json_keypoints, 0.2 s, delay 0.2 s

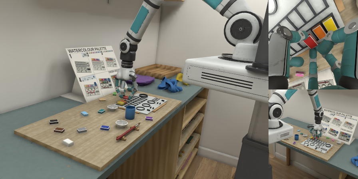R 574 32 55, 0 1 -100, 98 22 0, 24, tips 0 -31 146, 26 -8 108, 8 12 147, -9 12 146, -26 -8 109. Base. Camera -186 875 406, 62 -74 -27, -75 -65 9
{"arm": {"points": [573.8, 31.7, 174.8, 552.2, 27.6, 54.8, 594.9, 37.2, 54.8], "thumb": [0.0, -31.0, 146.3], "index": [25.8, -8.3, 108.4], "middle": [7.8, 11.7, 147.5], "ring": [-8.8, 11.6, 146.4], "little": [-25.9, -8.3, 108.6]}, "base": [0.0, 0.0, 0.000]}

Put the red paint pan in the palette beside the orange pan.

{"arm": {"points": [573.4, 32.6, 172.0, 559.4, 29.6, 52.0, 587.8, 35.9, 52.1], "thumb": [0.0, -23.1, 143.4], "index": [25.4, -7.9, 108.5], "middle": [6.5, 6.1, 145.7], "ring": [-7.3, 6.2, 143.7], "little": [-26.0, -8.3, 108.5]}}
